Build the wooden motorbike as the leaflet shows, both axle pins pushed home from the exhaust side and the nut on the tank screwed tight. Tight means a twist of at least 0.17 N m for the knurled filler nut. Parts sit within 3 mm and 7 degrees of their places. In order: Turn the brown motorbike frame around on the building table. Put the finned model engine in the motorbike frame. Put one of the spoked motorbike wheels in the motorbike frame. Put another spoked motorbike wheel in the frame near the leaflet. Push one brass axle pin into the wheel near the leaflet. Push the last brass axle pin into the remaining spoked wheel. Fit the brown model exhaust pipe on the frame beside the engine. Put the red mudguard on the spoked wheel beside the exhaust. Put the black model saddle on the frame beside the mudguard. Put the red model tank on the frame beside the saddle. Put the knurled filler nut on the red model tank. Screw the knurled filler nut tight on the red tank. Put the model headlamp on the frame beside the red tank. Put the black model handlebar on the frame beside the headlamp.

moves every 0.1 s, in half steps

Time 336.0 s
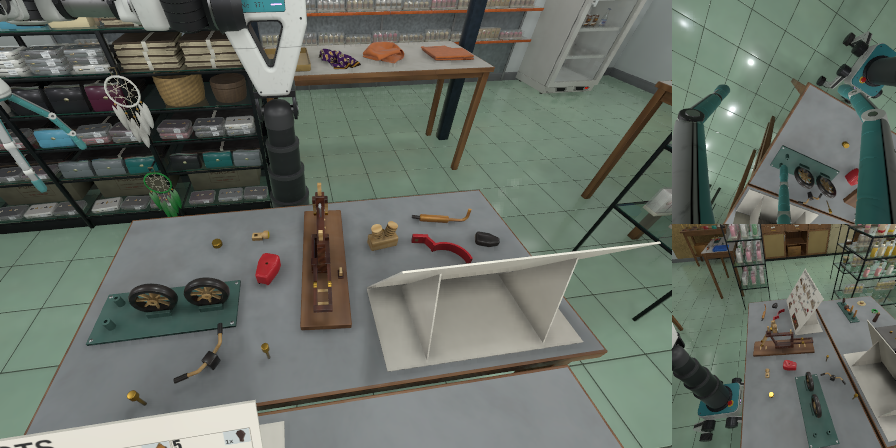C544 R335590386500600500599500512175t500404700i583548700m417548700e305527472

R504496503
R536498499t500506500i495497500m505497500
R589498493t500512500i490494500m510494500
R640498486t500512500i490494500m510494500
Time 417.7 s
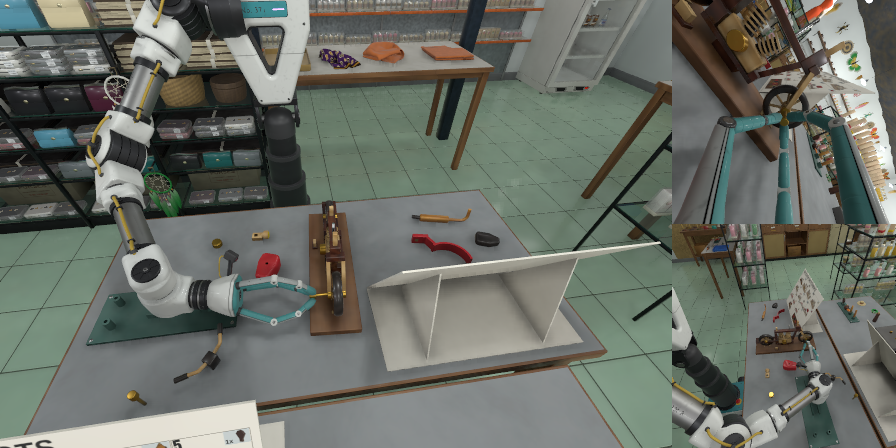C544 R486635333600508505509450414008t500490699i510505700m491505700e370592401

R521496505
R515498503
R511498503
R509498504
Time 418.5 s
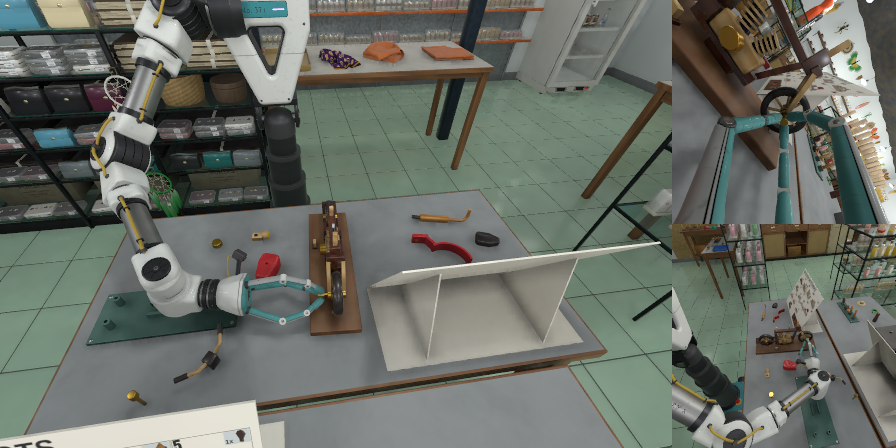C544 R490635333600508505509450414008t500490699i510505700m491505700e372593401

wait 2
R506496503
R511496503
R513496502
R513498502
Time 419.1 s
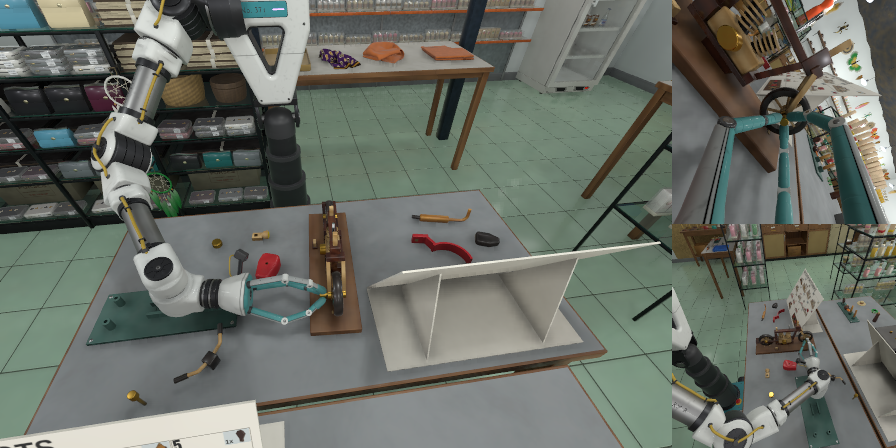C544 R491635333600508505509450414008t500490699i510505700m491505700e373593401

hold
hold
Rt500502501i496498500m503498499
Rt500503500i493498499m504497498
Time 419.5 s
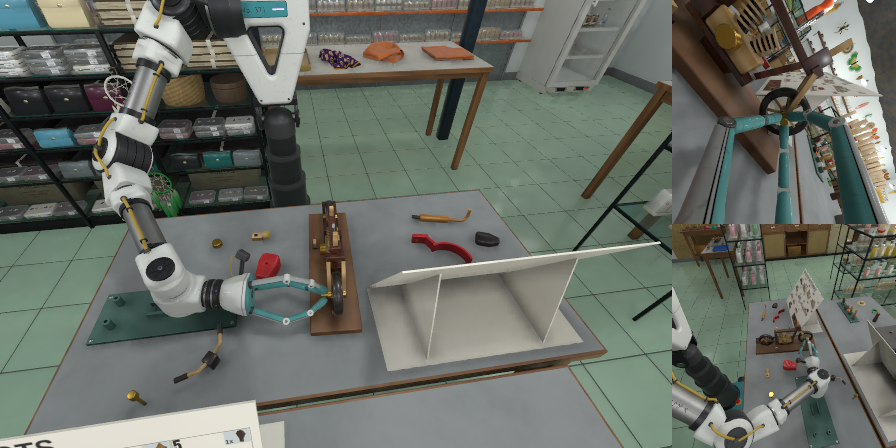C544 R491635333600508505509450414009t500489700i510505700m491505700e373593401

Rt500506500i491497499m506496498
Rt500508498i489495497m508495496
Rt500510497i487494496m510494496
Rt500512495i486492494m513492495
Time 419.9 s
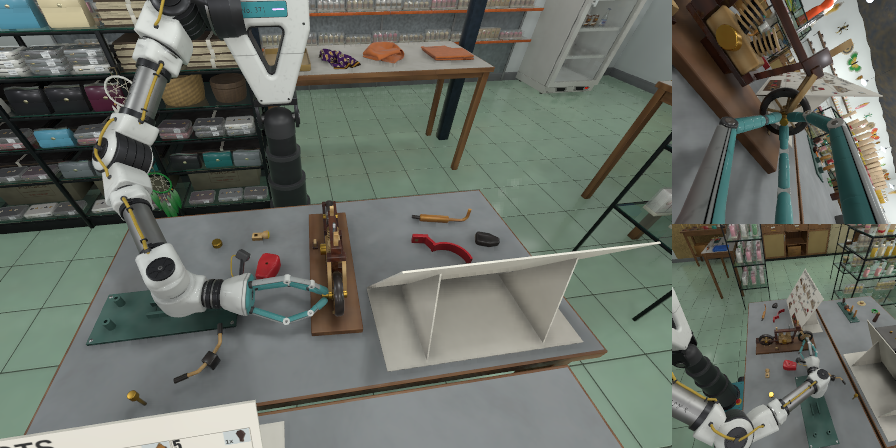C544 R491635333600508505509450414009t500490701i509506701m490506700e373593401

Rt500493498i500501498m498501498
Rt500494498i506503498m493504498
Rt500493497i509504498m492504498
Rt500488501i511505501m492505501
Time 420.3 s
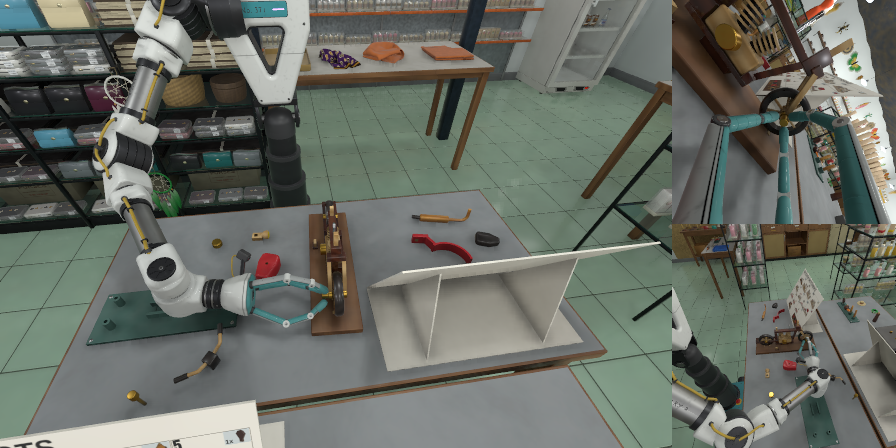C544 R492635333600508505509450414021t500484698i514509699m484509698e373593401

Rt500493501i504502501m497502501
Rt500499502i500500501m501500501
hold
Rt500503500
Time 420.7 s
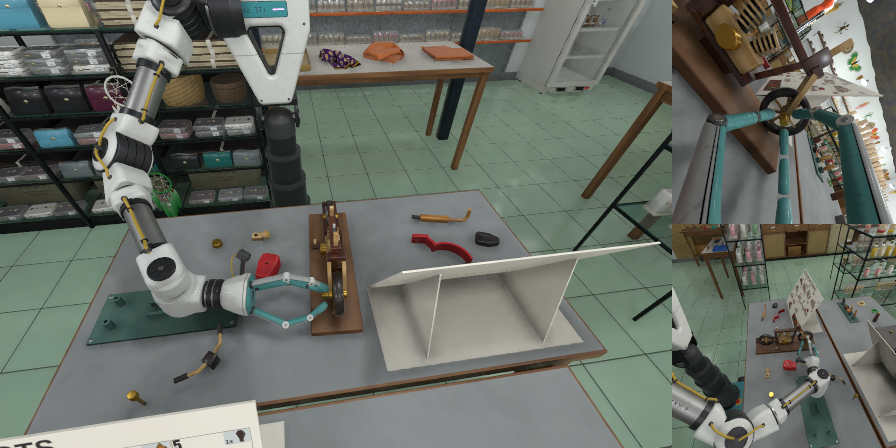C544 R492635333600508505509450414029t500478700i518511700m482510699e373593401

hold
hold
R480494502t500498500i502501500m498501500e486490496
R460488497497496504500e474480494
R442470486485486515500
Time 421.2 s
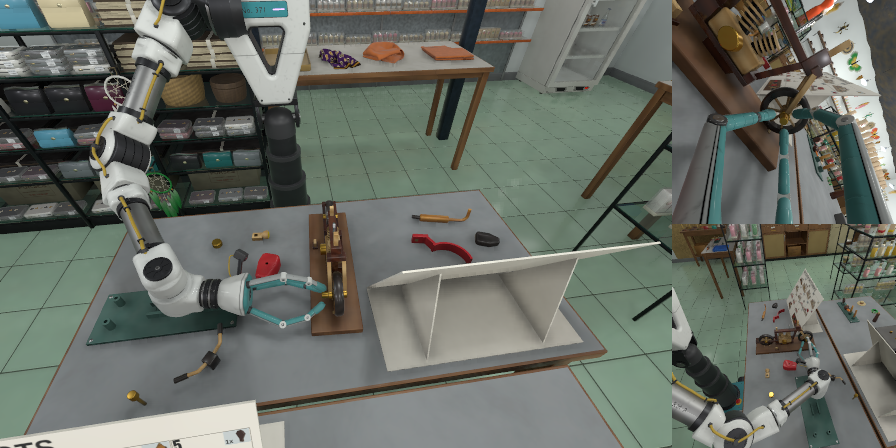C544 R489635333599509506509450414031t500478699i519511700m481511699e371592400

R438450474472474529500
R432436457458464541500
R420436445453460548500
R407440434452458553500e509384429
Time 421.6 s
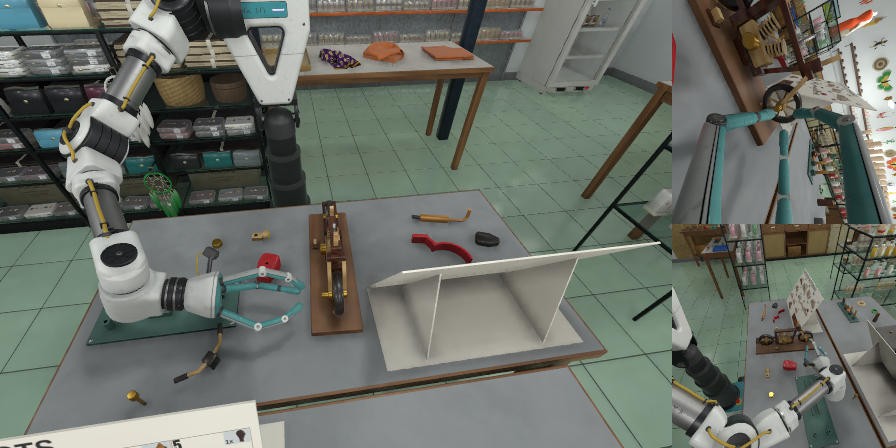C544 R479629329595525517529440426032t500478699i520511700m481511699e367579392

R396444429453460555500e517386434
R388450424451460556500e523390442
R383456422451462556500e527400449
R380462422452464558500e529408457
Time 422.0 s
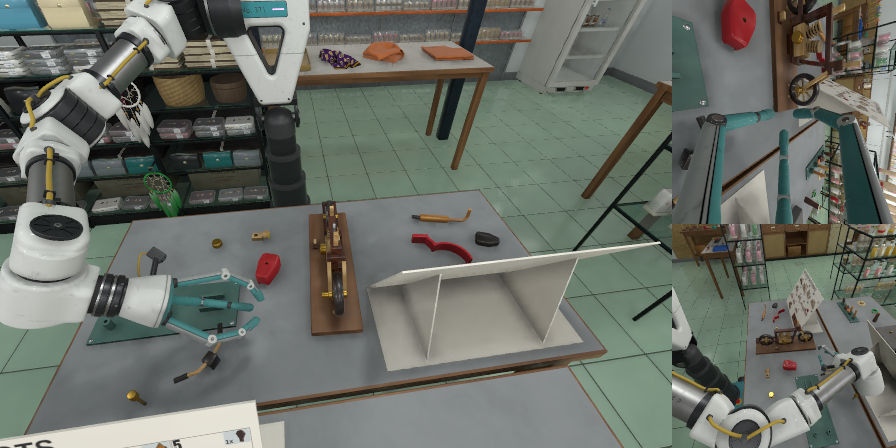C544 R458622316575562525566438458032t500478699i520511700m481511699e370561383

R380466422454466559500e529414466
R385472426454468559500
R389478430455470560500
R399484434456472562500
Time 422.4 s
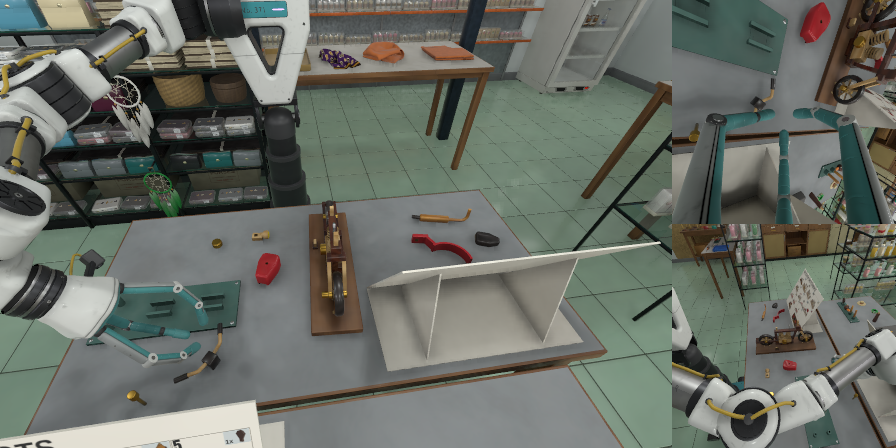C544 R439620304550585518587453483032t500478699i520511700m481511699e373549378

R407486441456476562500
R421490452456478562500
R435496460460480560500
R454514470467484552500e498492501
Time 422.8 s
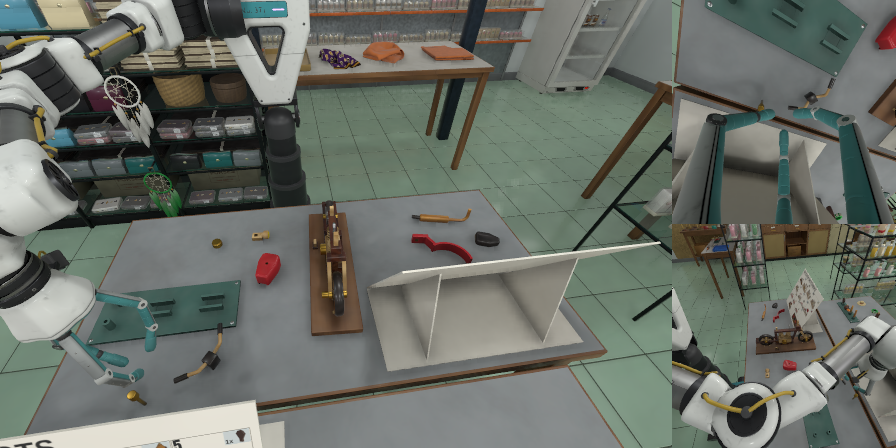C544 R419619292511599498599489506032t500478699i520511700m481511699e371543377

R472532479475488538500e506506499
R487532489e506508499
R496520497494498510500
R501504502
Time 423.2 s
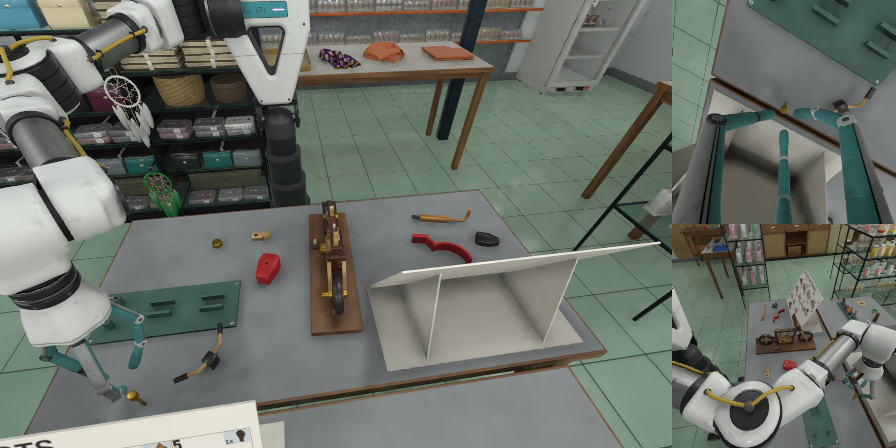C544 R414624288495599487599506511032t500478699i520511700m481511699e372544377

hold
hold
hold
R501524497
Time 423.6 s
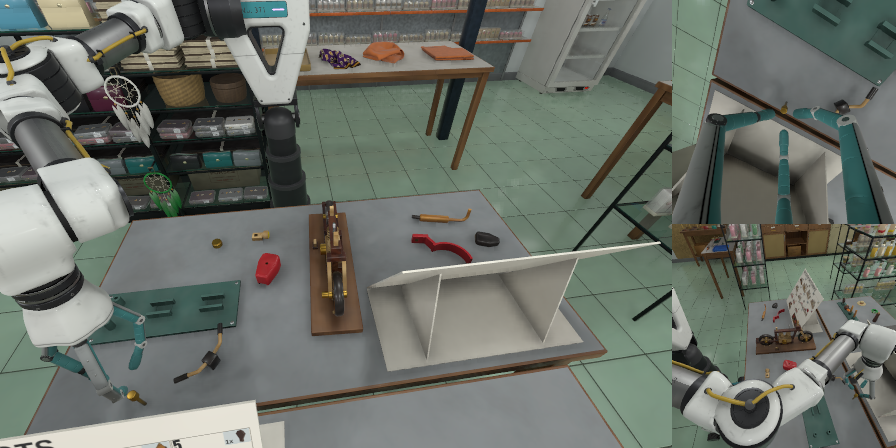C544 R414624288494599487599507511032t500478699i520511700m481511699e372544377

R501550493
R500566491
R499560494
R499546498
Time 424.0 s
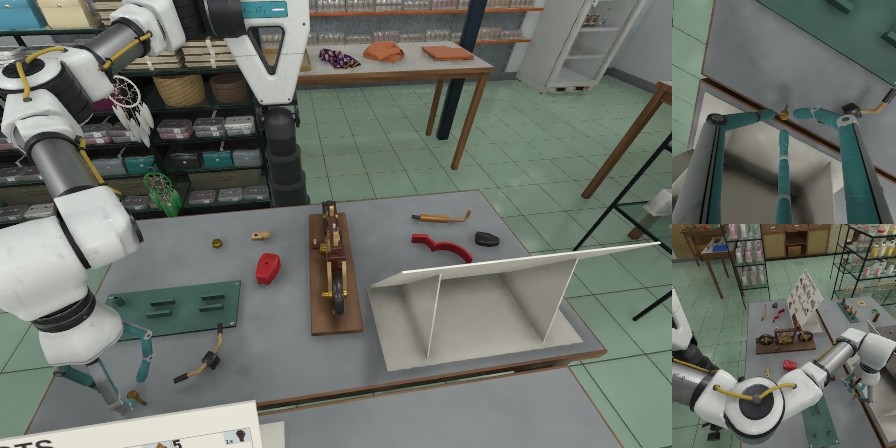C544 R414633286494599488599507511032t500478699i520511700m481511699e376548377

R498532501
R498518501
hold
hold
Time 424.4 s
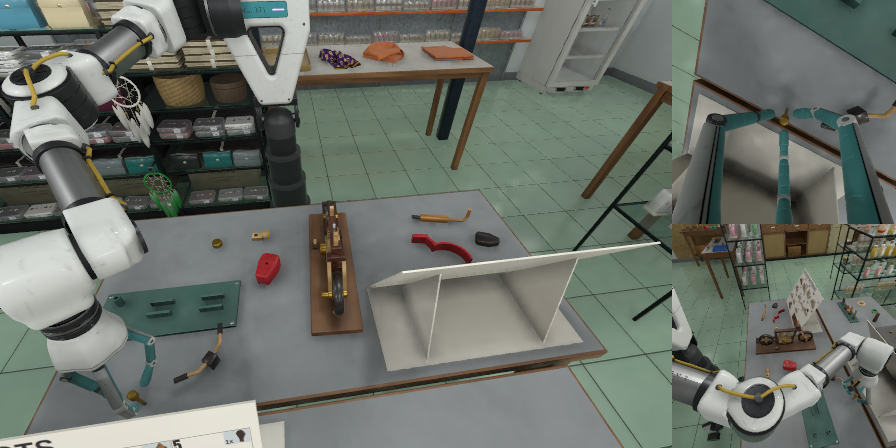C544 R413638286494599487599507511032t500478699i520511700m481511699e377550377

R502498504
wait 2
Rt500510501i489493500m510494501
hold
Rt500511500i490494500m510495500
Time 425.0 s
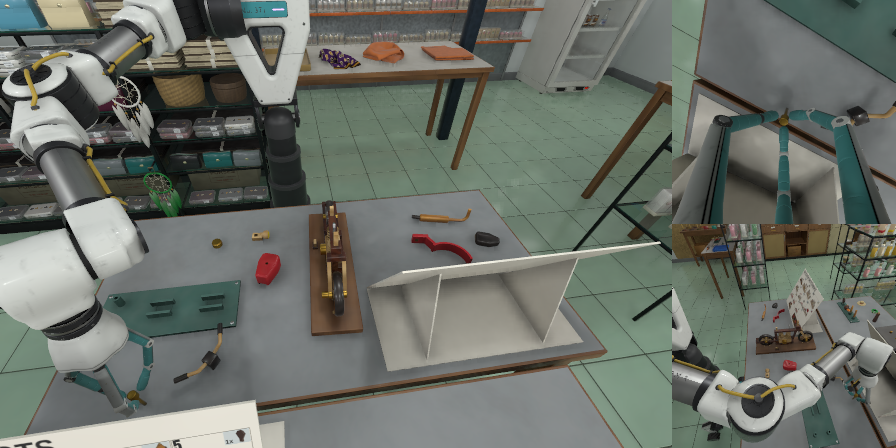C544 R413638286494599487599507511020t500484700i514508700m486508700e377550377

hold
Rt500507498i496498499m505497498
Rt500509497i493496497m508495497
Rt500511496i491495496m510493496
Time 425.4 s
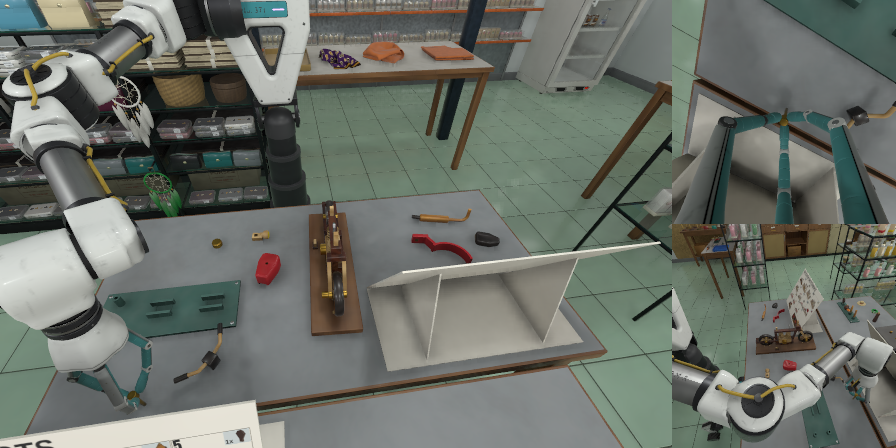C544 R413638286494599487599507511010t500489700i510506701m490507701e377550377

Rt500513496i489493495m512491495
Rt500513495i488492494m514489493
Rt500514495i487490493m515487492
hold
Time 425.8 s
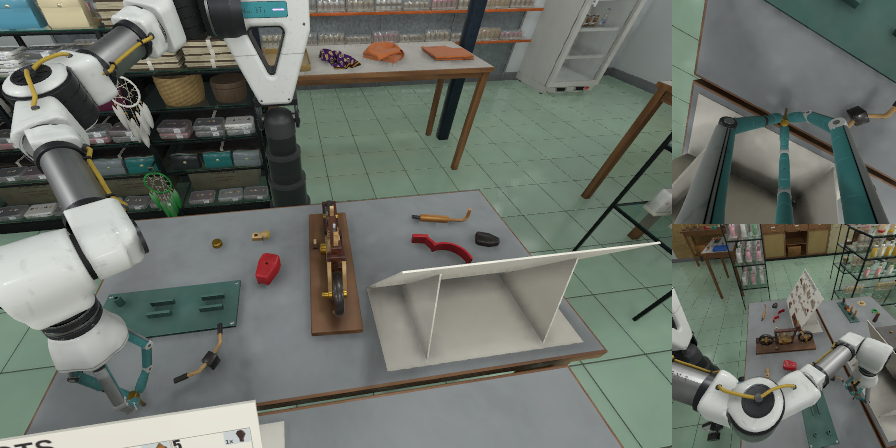C544 R413638286494599487599507511008t500491700i509506700m490506700e377550377

hold
R501452502
R501416502
R501414502
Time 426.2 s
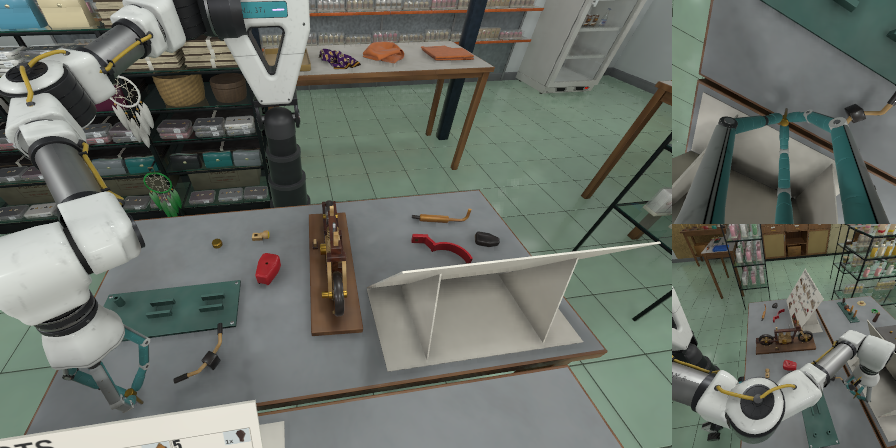C544 R413635286494599487599507511008t500491700i509506700m491506700e375548377

R500448504
hold
hold
hold
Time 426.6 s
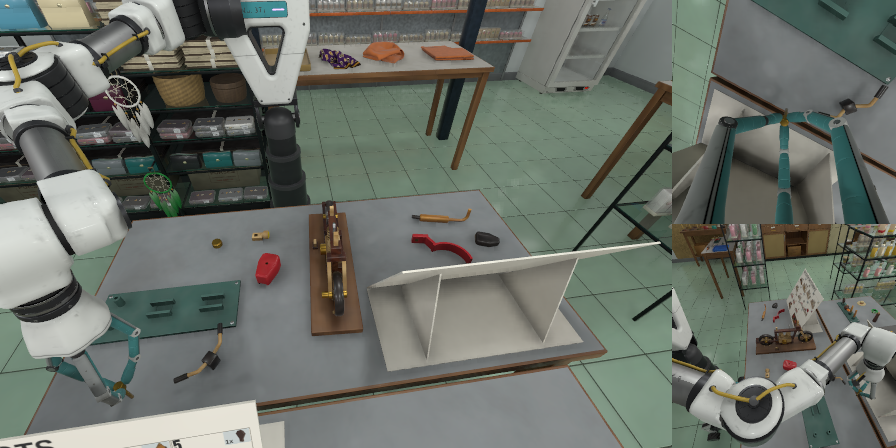C544 R413626285494599487599507511008t500491700i509506700m491506700e374546377

hold
hold
R524480548499510489500e453490514
R546464593501520477500
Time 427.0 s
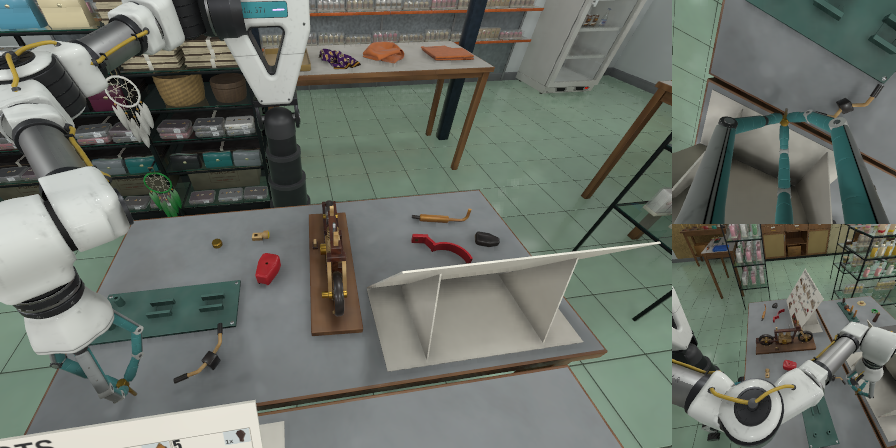C544 R415625288496599487600505509008t500491700i509506700m491506700e373545377

R560456636504530461500
R563462650507536451500
R563476650513540441500
R562486644517540434500
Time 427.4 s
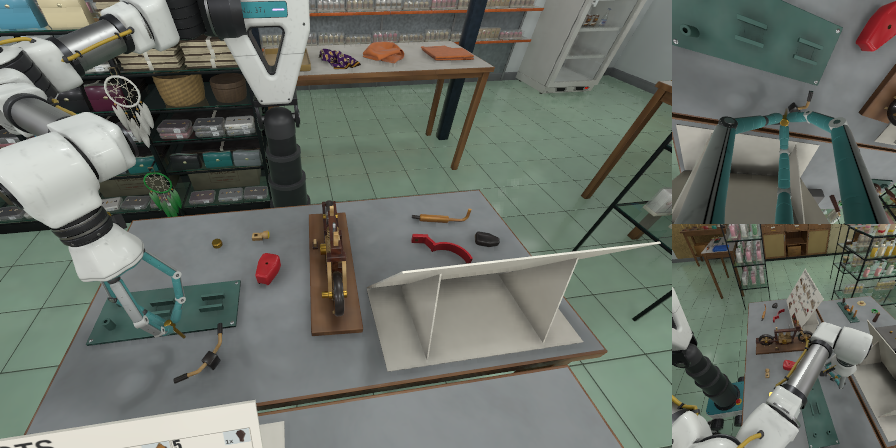C544 R427620312521597489597477488008t500491700i509506700m491506700e352546387

R557492640524538430500e390528591
R553498633527534428500e402524592
R551504625530532429500
R551510620532528428500
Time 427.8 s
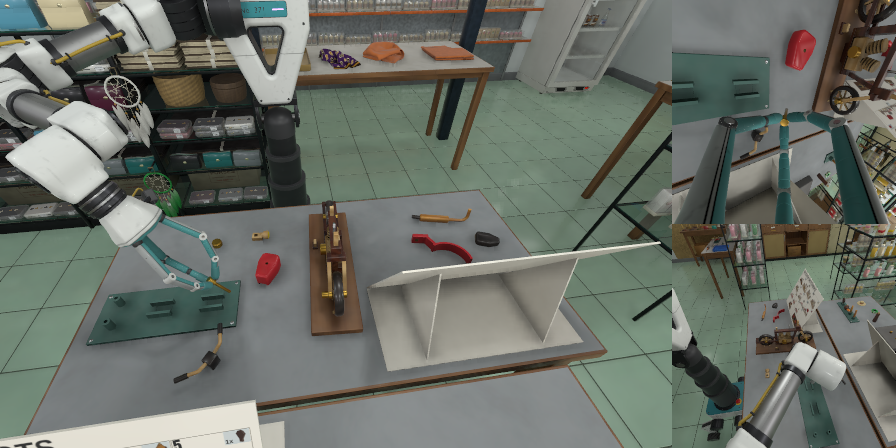C544 R438619333555583494577446465008t500491700i509506700m491506700e336551402

R551512620534526429500
R553516619539522429500
R555522623542520430500
R559526625545518432500
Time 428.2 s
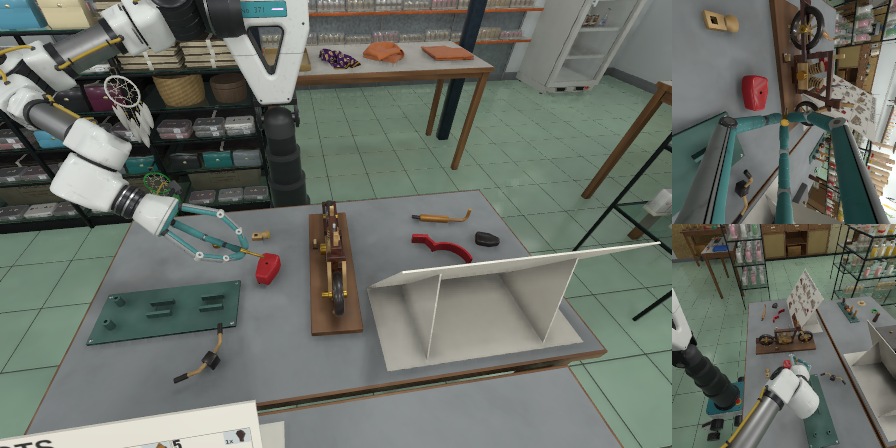C544 R447620351580560499550432446008t500491700i509506700m491506700e326556415

R562534632547516436500
R565540638551514438500
R569552640550510446500e511590551
R569560636546506455500e522600549
